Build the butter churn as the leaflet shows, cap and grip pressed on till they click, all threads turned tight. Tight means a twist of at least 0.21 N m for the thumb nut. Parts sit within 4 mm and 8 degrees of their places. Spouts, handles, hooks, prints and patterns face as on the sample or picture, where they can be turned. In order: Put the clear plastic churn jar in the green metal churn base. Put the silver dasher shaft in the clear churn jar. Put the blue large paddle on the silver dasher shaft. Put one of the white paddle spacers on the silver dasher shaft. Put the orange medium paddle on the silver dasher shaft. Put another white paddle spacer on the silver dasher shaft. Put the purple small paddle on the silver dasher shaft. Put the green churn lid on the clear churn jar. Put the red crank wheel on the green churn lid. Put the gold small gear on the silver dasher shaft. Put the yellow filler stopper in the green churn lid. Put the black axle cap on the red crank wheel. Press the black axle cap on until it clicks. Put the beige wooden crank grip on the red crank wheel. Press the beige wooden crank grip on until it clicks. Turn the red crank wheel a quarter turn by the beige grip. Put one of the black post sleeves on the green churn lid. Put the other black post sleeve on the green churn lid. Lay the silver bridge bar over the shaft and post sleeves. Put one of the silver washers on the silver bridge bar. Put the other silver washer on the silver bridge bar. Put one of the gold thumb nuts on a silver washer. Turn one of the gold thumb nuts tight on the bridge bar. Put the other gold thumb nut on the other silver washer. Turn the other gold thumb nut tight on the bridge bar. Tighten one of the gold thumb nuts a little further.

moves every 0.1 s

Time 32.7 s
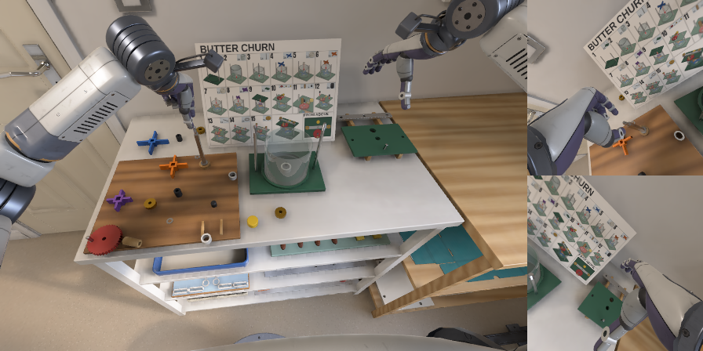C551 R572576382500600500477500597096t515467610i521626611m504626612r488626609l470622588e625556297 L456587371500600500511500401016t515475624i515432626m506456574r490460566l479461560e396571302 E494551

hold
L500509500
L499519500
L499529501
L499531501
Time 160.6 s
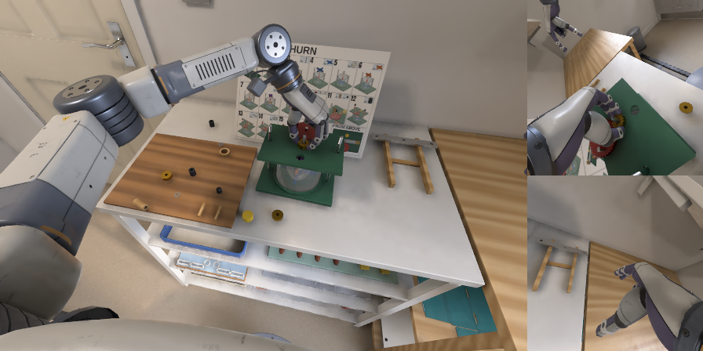C551 R626577332500600500563500578096t515487623i524606624m506606625r490540566l479539560e640536234 L525597361500600500408500539020t514472624i523437625m506439625r489457556l478458551e433559336 E512551

L500500500500488500500
L499500500500494500500
L500500500500503499500
L500500500
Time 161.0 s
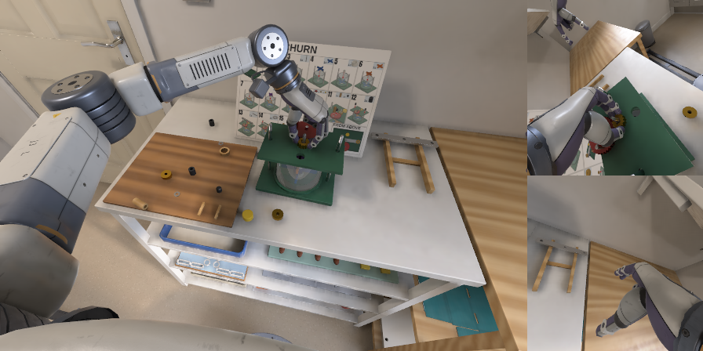C551 R626576332500600500563500578096t515487623i524606624m506606625r490540566l479539560e640535234 L525596361500600500405500530020t514472624i523437625m506439625r489457556l478458551e431557336 E512551

hold
hold
hold
hold
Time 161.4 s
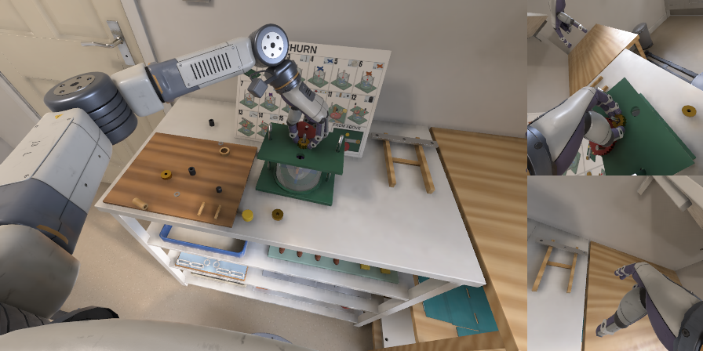C551 R626576332500600500563500578096t515487623i524606624m506606625r490540566l479539560e640535234 L525596361501600500406501533020t514472624i523437625m506439625r489457556l478458551e432557336 E512551

Lt500493499i500504499m500504499
Lt500499500i500501500m500501500
Lt500502500i500498500m500498500
Lt500503500i500496500m500496500
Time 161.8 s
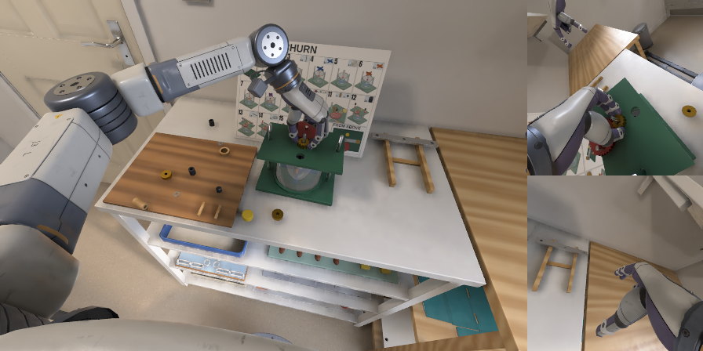C551 R626576332500600500563500578096t515487623i524606624m506606625r490540566l479539560e640535234 L525596361501600500406501533021t514473625i524437625m506438626r489457556l478458551e431557336 E512551

Lt500506500i500492500m500490500r500501502l500501501
Lt501505500m500491500r500501504l500502504
Li500496500m500495500l501503504
Lt501500500r500501506l501501505
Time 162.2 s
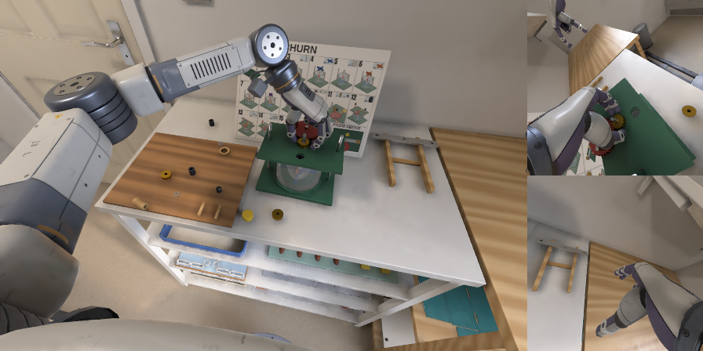C551 R626576332500600500563500578096t515487623i524606624m506606625r490540566l479539560e640535234 L525596361501600500406501533036t515479624i524429625m506428626r490459559l478460554e431557336 E512551

Lt500499500
Lr500501505l500500503
hold
Ll500500502
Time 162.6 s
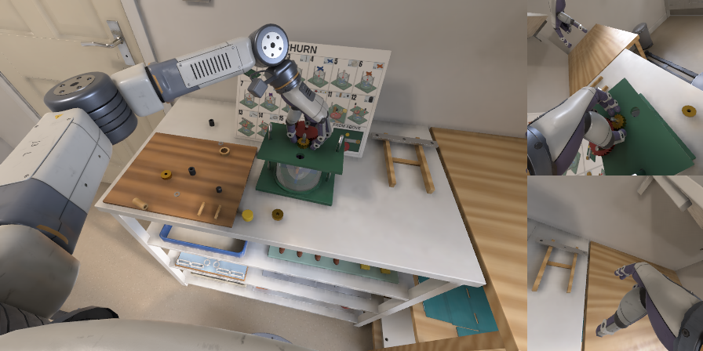C551 R626576332500600500563500578096t515487623i524606624m506606625r490540566l479539560e640535234 L525596361501600500406501533035t515478624i524429625m506429626r490460565l478461558e432557336 E512551

Lr500500501
Ll501500501
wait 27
L500492500
L499484499501499501500t500504500i500495500m500495500
L497478492501494501500
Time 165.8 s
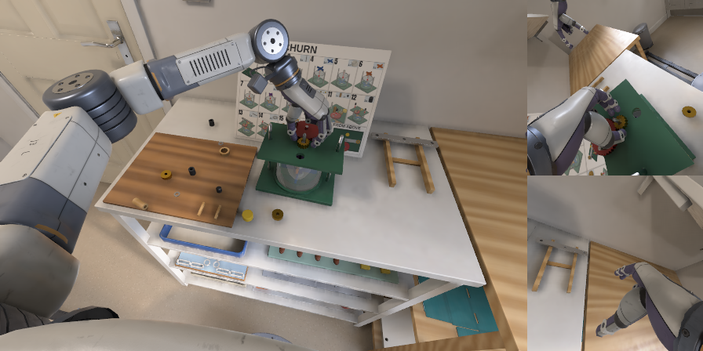C551 R626576332500600500563500578096t515487623i524606624m506606625r490540566l479539560e640535234 L525593361500600500406500533036t515479624i524428625m506428626r490460566l479461559e432556336 E512551

L493479483500488500500e480485497
L487485474500480500500e467483492
L482492467500474500500
L478500464500469500500
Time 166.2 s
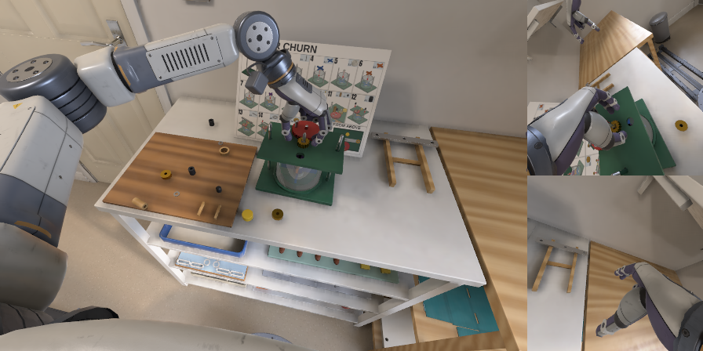C551 R626575332500600500563500578096t515487623i524606624m506606625r490540566l479539560e640535234 L521587352499600501400499509043t515482624i524424625m506424626r490460566l479461559e420549333 E512551

L475505465499467499500
L472511467499467499500
L470516469499467500500
L467522473499467500500
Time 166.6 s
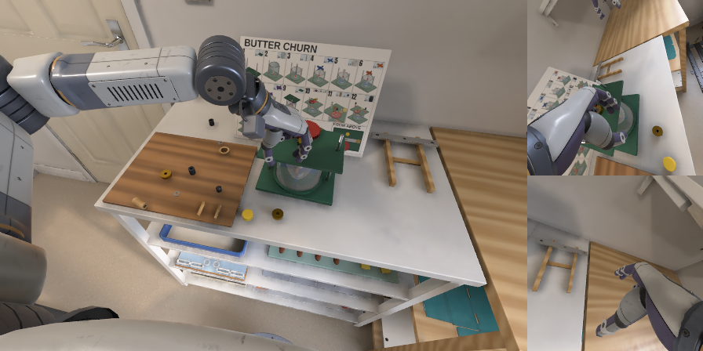C551 R626575332500600500563500578096t515487623i524606624m506606625r490540566l479539560e640535234 L510591339500600501406500465043t515482624i524424625m506424626r490460566l479461559e405546326 E512551

L465529476499467500500
L464537480499468500500
L465543483500471500500
L471547488500477500500e487525489
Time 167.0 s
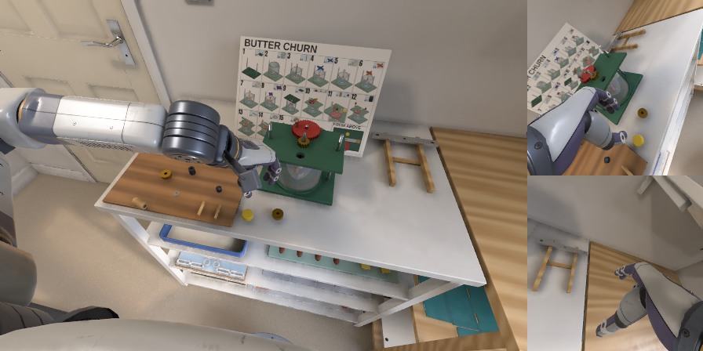C551 R626575332500600500563500578096t515487623i524606624m506606625r490540566l479539560e640535234 L496604330500600500429500429043t515482624i524424625m506424626r490460566l479461559e395552320 E512551

L479546492500484500500e493524492
L488538497500491500500e496519495
L495528498500496501500
L499514500
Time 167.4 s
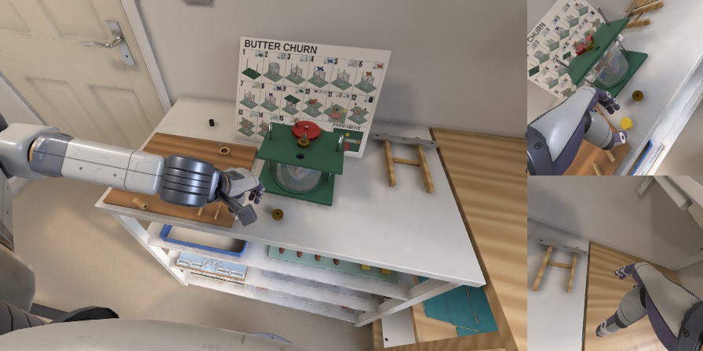C551 R626576332500600500563500578096t515487623i524606624m506606625r490540566l479539560e640535234 L490620328500600500441500419043t515482624i524424625m506424626r490460566l479461559e393561317 E512551

hold
L500501500500500500500
hold
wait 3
L500507501
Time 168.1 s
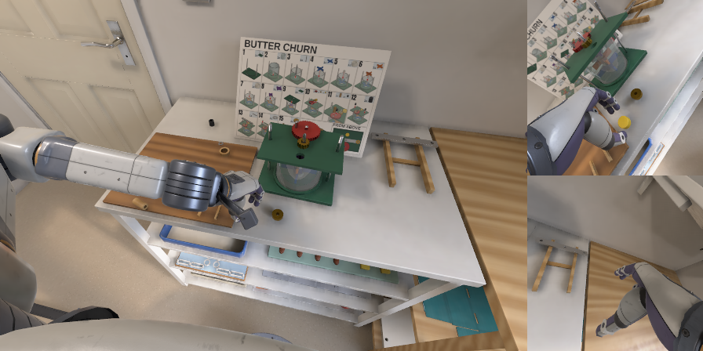C551 R626576332500600500563500578096t515487623i524606624m506606625r490540566l479539560e640535234 L490622328500600500441500419043t515482624i524424625m506424626r490460566l479461559e393562317 E512551

L501515501
L501518501
L500514500
L499507500
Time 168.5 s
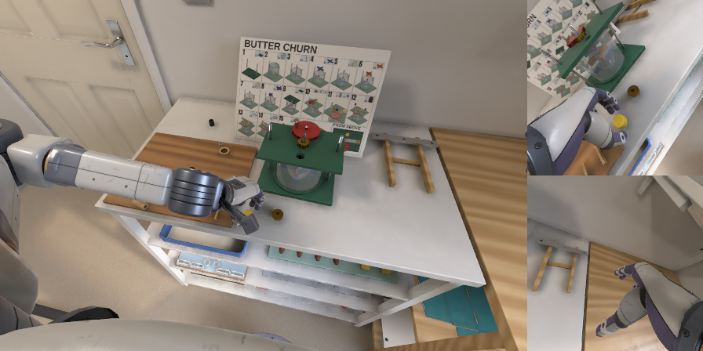C551 R626576332500600500563500578096t515487623i524606624m506606625r490540566l479539560e640535234 L490627328500600500441500419043t515482624i524424625m506424626r490460566l479461559e393565317 E512551

hold
L500500500
Lt500494500i500505500m500506500
hold
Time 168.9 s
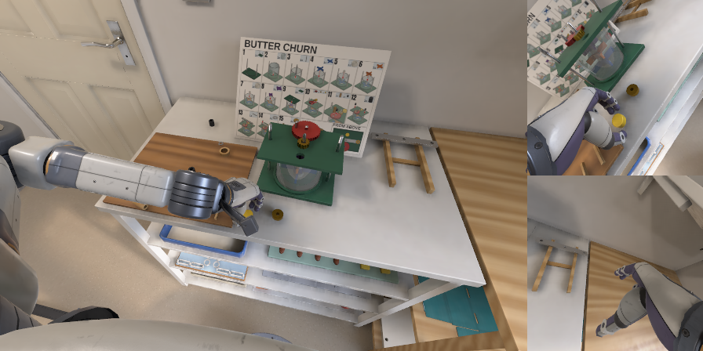C551 R626576332500600500563500578096t515487623i524606624m506606625r490540566l479539560e640535234 L490628328500600500441500419038t515480624i524426625m506427626r490460566l479461559e393565317 E512551

Lt500494500i500505500
Lt500495500i500505500m500506500
Lt500496500i500505500m500506500
Lt500496500i500505500m500506500
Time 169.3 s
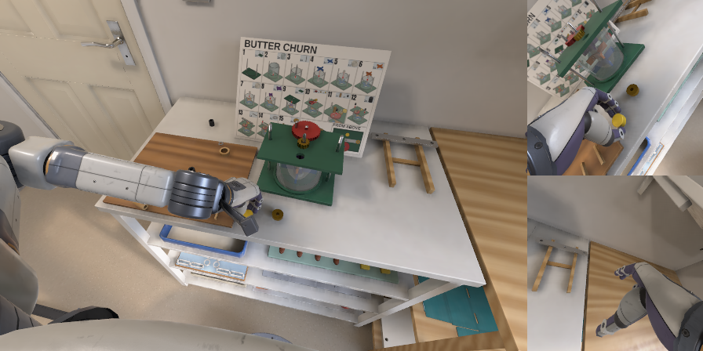C551 R626576332500600500563500578096t515487623i524606624m506606625r490540566l479539560e640535234 L490628328500600500441500419027t515474625i524432625m506433626r490460566l479461559e393565317 E512551

Lt500496500i500505500m500506500
Lt500500499i500505500m500501500
Lt500498500i500501500m500502499
Lt500492498i500502499m500503498r500500499
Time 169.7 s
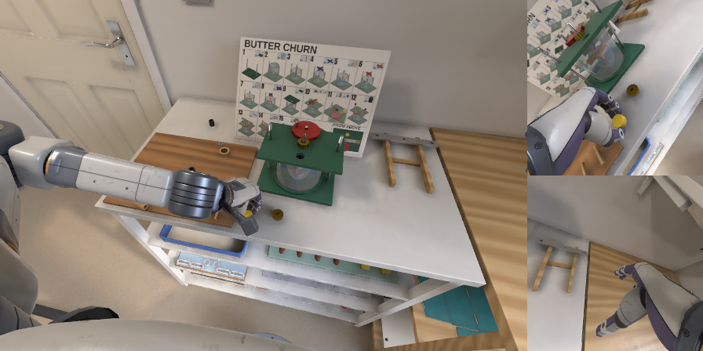C551 R626576332500600500563500578096t515487623i524606624m506606625r490540566l479539560e640535234 L490628328500600500441500419024t515474625i524435626m506436626r490460566l479461559e393565317 E512551

Lt501486497i499503499m500506498r500500497l500500497
Lt501488497m500505498l501500497
Li499505498m500506498r500500497
Lr500500497l501499498
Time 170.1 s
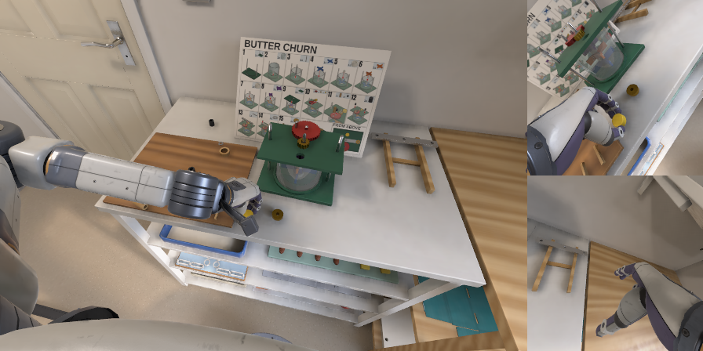C551 R626576332500600500563500578096t515487623i524606624m506606625r490540566l479539560e640535234 L490628328500600500441500419021t515472624i524435625m506436626r490460563l479461556e393565317 E512551

Ll501500498
Lr500500497l500500498
Lt501489497r500499497l500500498
hold
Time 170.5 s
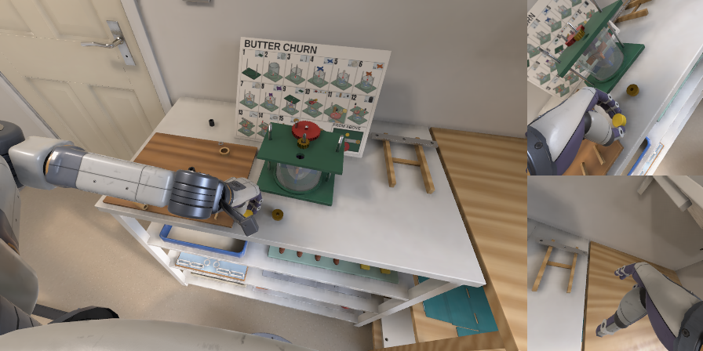C551 R626576332500600500563500578096t515487623i524606624m506606625r490540566l479539560e640535234 L490628328500600500441500419021t515472624i524435625m507436626r490460560l479460554e393565317 E512551

Lr500499497l500499498
hold
hold
Lr500499499l500499499
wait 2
L500495500r500499499
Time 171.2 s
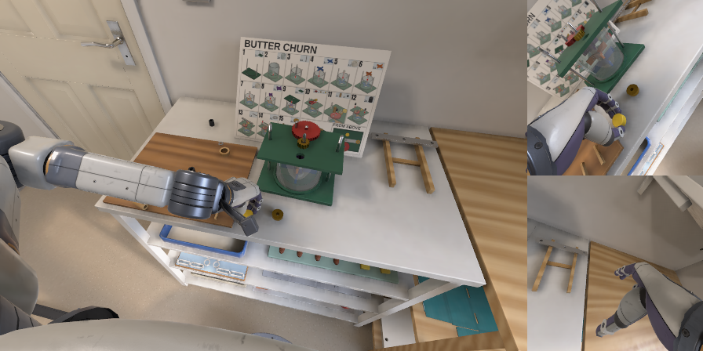C551 R626576332500600500563500578096t515487623i524606624m506606625r490540566l479539560e640535234 L490628328500600500441500419021t516472624i524435625m507436626r490458557l478458551e393565317 E512551

L500487500
L500475501
L501465501500501500500e499478502
L506453504500505500500
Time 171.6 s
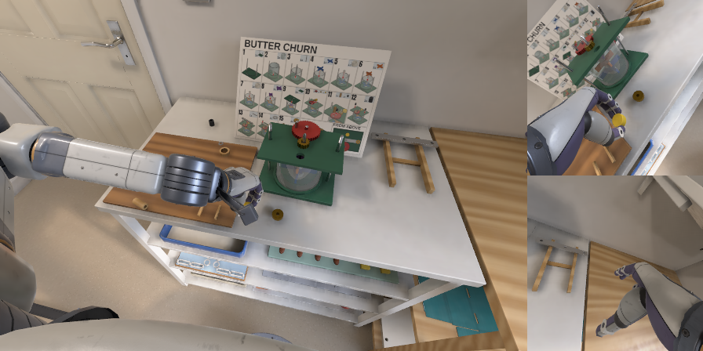C551 R626576332500600500563500578096t515487623i524606624m506606625r490540566l479539560e640535234 L490617329500600500441500419021t516472624i524435625m507436626r490458556l478458551e393560317 E512551

L511446507500509500500
L519445514500517500500
L526449519500524500500
L533459524499529500500t500489497i499506499m499507497
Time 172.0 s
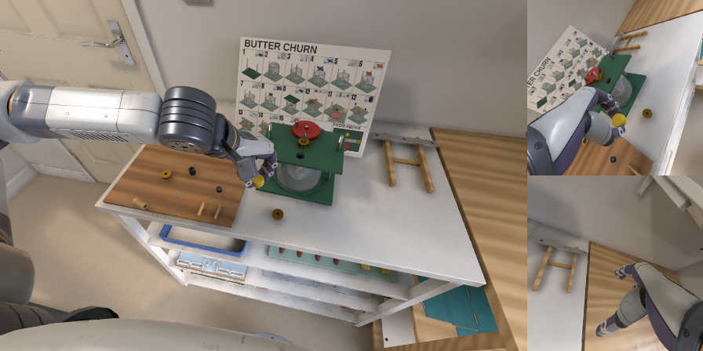C551 R626575332500600500563500578096t515487623i524606624m506606625r490540566l479539560e640535234 L497598333500600500426500433021t516472624i524435625m507436626r490458556l478458551e395549320 E512551

L536469527499532500500t500487497
L538480528500533500500t500486496i499507498m500508497e530493519
L537488527500533499500i499507498e533497519
L535496525500532499500e536504519
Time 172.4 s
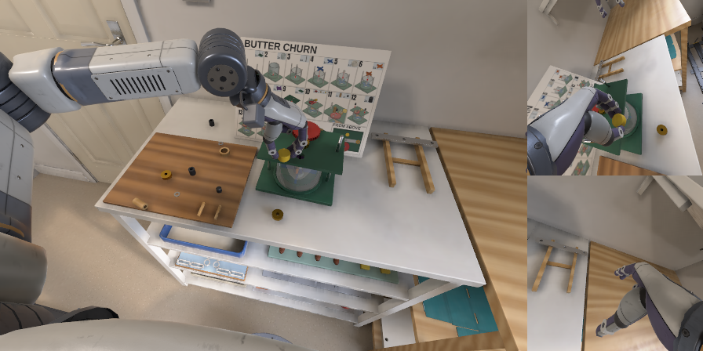C551 R626576332500600500563500578096t515487623i524606624m506606625r490540566l479539560e640535234 L511589344499600499404499471021t515472624i524435625m506436625r490458556l478458551e407545327 E512551

L531502523500529499500
L524507518501522500500
L516508512501515500500
L507507506501508500500
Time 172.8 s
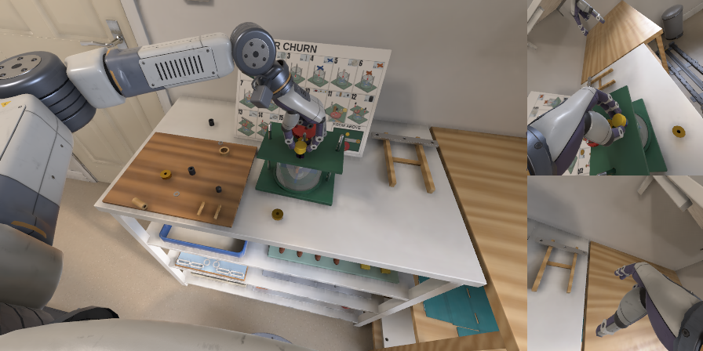C551 R626575332500600500563500578096t515487623i524606624m506606625r490540566l479539560e640535234 L522591351500600500400500504021t515472624i524435625m507436625r490458556l478458551e419549332 E512551

hold
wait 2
L500500500
hold
hold
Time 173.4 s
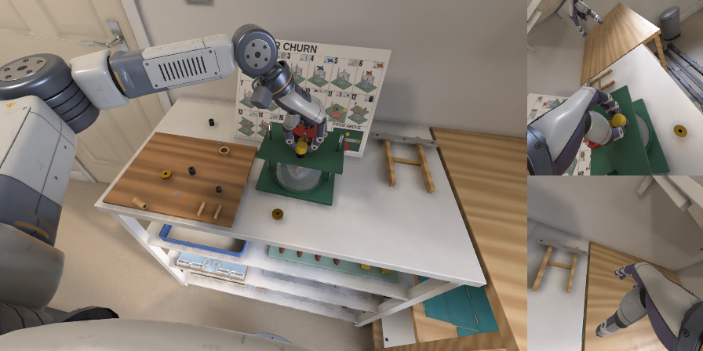C551 R626575332500600500563500578096t515487623i524606624m506606625r490540566l479539560e640535234 L522591352500600500400500505021t515472624i524435625m507436625r490458556l478458551e420550333 E512551

hold
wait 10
L500504499
L500508499t502486496m499508497
L500510499
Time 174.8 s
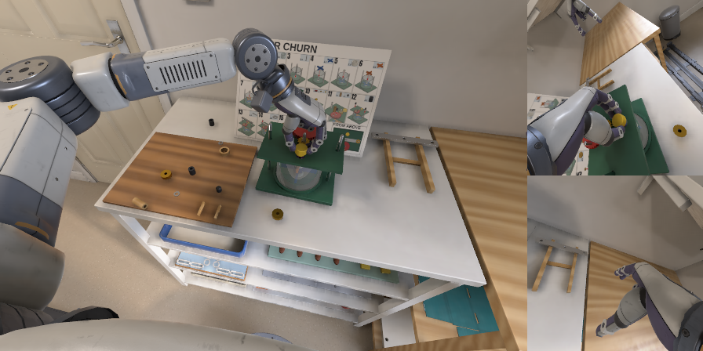C551 R626575332500600500563500578096t515487623i524606624m506606625r490540566l479539560e640535234 L522593351500600500400500505021t515472624i524435625m506436625r490458556l478458551e420550333 E512551

L500508500
hold
L500502500
hold
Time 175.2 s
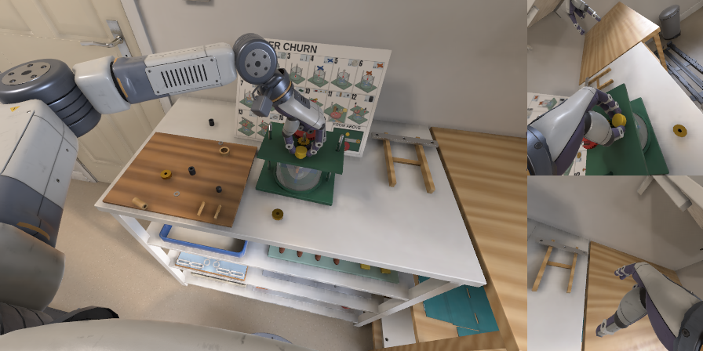C551 R626575332500600500563500578096t515487623i524606624m506606625r490540566l479539560e640535234 L522594351500600500400500505021t516472624i524435625m506437625r490458556l478458551e420551333 E512551

hold
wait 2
Lt500488497i499505499m500506498
Lt500496499i500502499m500502499
Lt500501500i500499500m500499500
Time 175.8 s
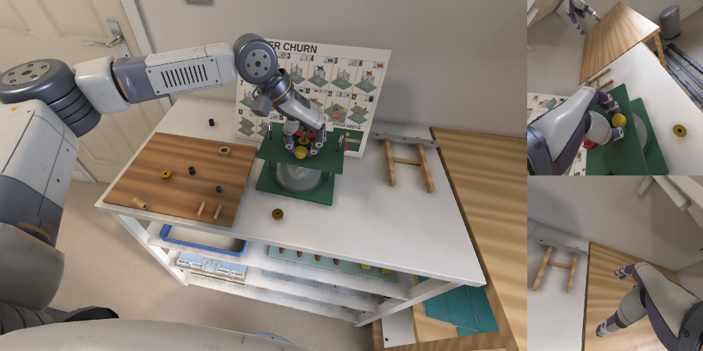C551 R626575332500600500563500578096t515487623i524606624m506606625r490540566l479539560e640535234 L522594351500600500400500505022t515472624i524435625m506436625r490458556l478458551e420551333 E512551

Lt500503500i500497500m500497500
Lt500505500i500495500m500495500
Lt500505500i500494500m500493500r500502503l500500502
Li500496500r500502506l500501503
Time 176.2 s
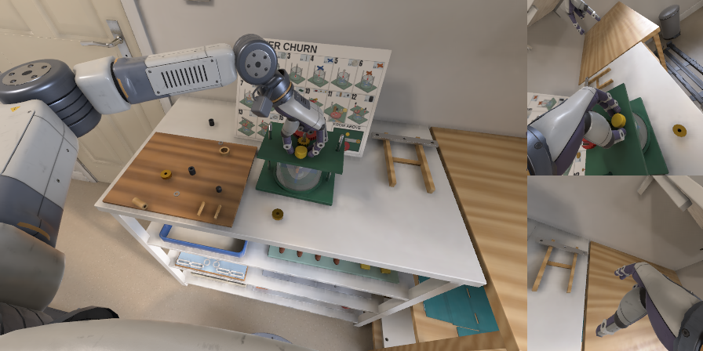C551 R626575332500600500563500578096t515487623i524606624m506606625r490540566l479539560e640535234 L522595351500600500400500505033t515477624i524429625m506430625r490459557l478458552e420551333 E512551

Lt500501500r500501505
Lr500500503l501502505
L500496500r500500502l501501503
L500492500t500495500i500504500m500505500r500501505l501501505
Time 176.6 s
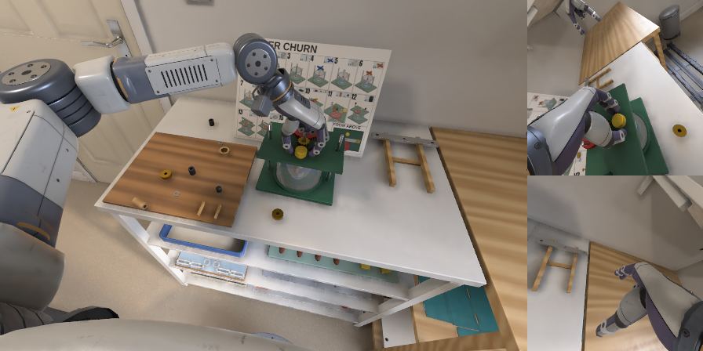C551 R626575332500600500563500578096t515487623i524606624m506606625r490540566l479539560e640535234 L522594351500600500400500505035t515478624i524428625m506428625r490460562l479460557e420551333 E512551

L500489500t500488500i500511500m500512500
L500490500i500511500m500512500
L501493500t500497499i500501500m500502499
Lt502482494i499509497m500509496r500499498l500500498
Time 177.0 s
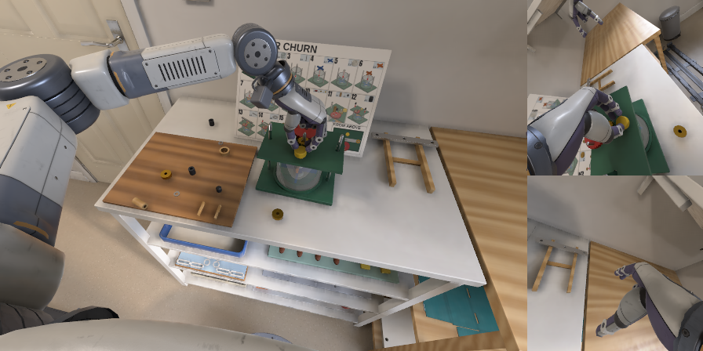C551 R626575332500600500563500578096t515487623i524606624m506606625r490540566l479539560e640535234 L522590351500600500400500505015t515468624i524437625m506438625r490460566l479461560e420550333 E512551

L500503500t500496499i500503499m500503499r500499500l500500499
L500506500t502479492i498513496m500512495r500499498l500500498
L500509499t504470483i497517493m499516492r500500497l500500497
L500509499t506463475i496520490m499520488
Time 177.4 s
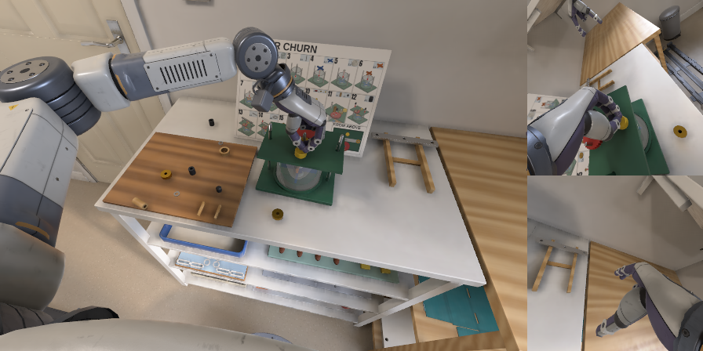C551 R626575332500600500563500578096t515487623i524606624m506606625r490540566l479539560e640535234 L522592351500600500400500505000t516453619i523446623m506448621r490459564l479461557e420551333 E512551

L500511500t504473483i497516493m499513493r500500497l501499497
L499512501t502483490i497513495m500506498r500500497l501499498
L499513501t498521508i500494504m500484510r500500502l500500502
L498516502
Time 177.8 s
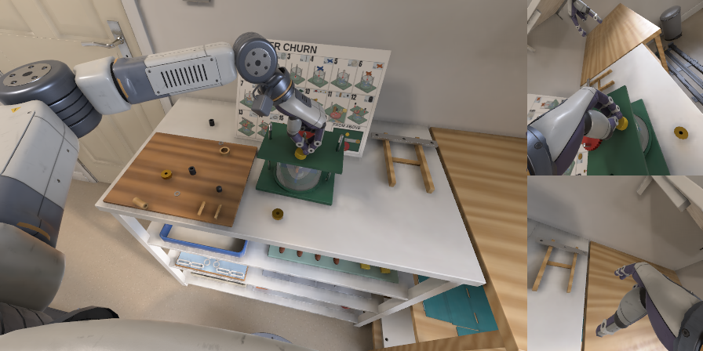C551 R626575332500600500563499578096t515487623i524606624m506606625r490540566l479539560e640535235 L523593352502600501400502505000t516449618i523446624m505457617r491460562l479460556e420552333 E512551

L498517501t498520506i502493504m500483510
L498518501i502492503r500500502l500500502
Li503490504r500500502l500500502
Lt500506502m500495502
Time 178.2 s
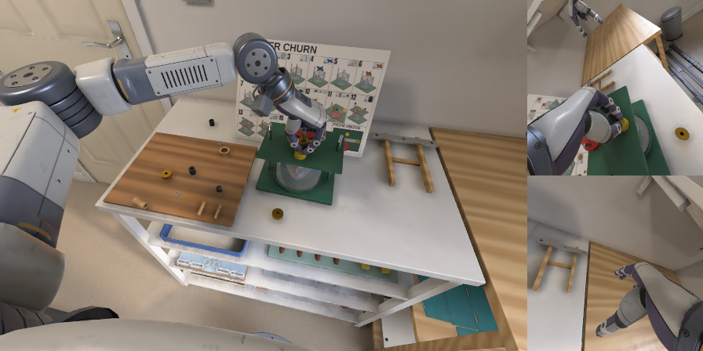C551 R626575332500600500563499578096t515487623i524606624m506606625r490540566l479539560e640535235 L523593352502600501400502505002t514463622i523448624m505445624r491460565l478461559e420552334 E512551

Lt500502501i502494502m500498501
Lt501492498i500499500m500503499r499500498l501500498
Lt502484494i499503498m500508496r500500497
Li499504498l501500497
Lr500500497
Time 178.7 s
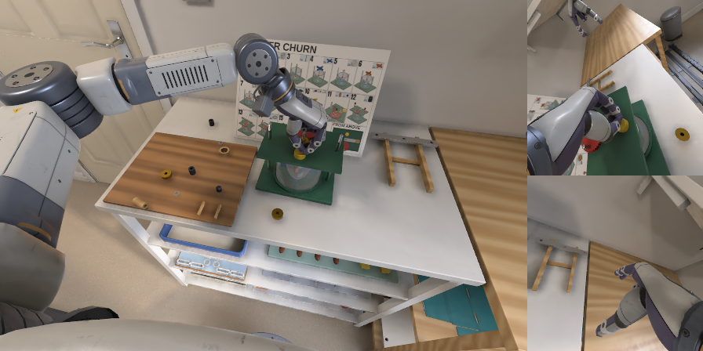C551 R626575332500600500563500578096t515487623i524606624m506606625r490540566l479539560e640535235 L523594352502600501400502505000t514456620i522449622m505449622r490460563l479460557e420552334 E512551

Lt503491498m501502499r500500497l500500498
Lt502493498l500500498
Lt502494498i500501500m500501499r500500497l500500498
Lt502498500i500500501m499500500l500499498
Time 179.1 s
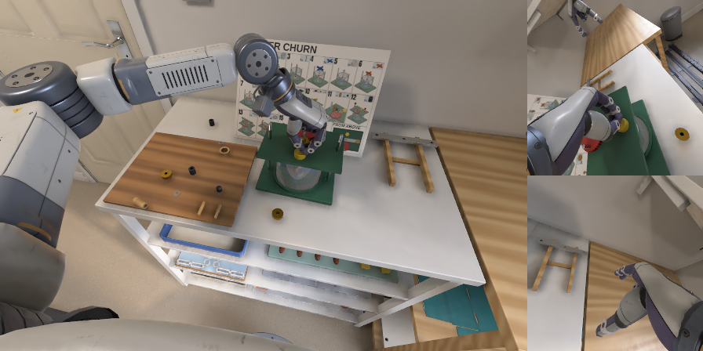C551 R626575332500600500563499578096t515487623i524606624m506606625r490540566l479539560e640535235 L523594352502600501400502505000t515455620i523449622m506448623r490460560l479460555e420552334 E512551

Lt501501501i500498502m500498501r500499497l500499498
Lt501503502l500499498
Lt501504502i501497502m501498501
Lt501505502i501496502m500498501r499499499l500499499
Lt501507502i501495502m500497501r499499500l500500501
Lr499499502l500500502
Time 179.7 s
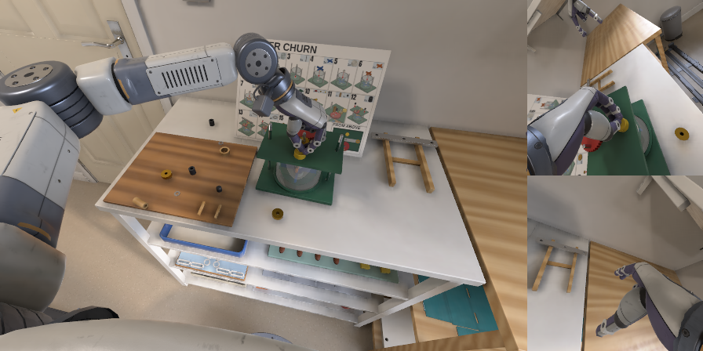C551 R626575332500600500563499578096t515487623i524606624m506606625r490540566l479539560e640535235 L523593352502600501400502505000t515456621i523448623m506446623r490458557l478459552e420552334 E512551

Lt501507502r500500503l501501503
Lt501503502i501497502m500499501
Lt501498500i500499501m500501500l501500500
Lt502494498i500501500m500504499r500499498l500499498
Lt502495499m500503499
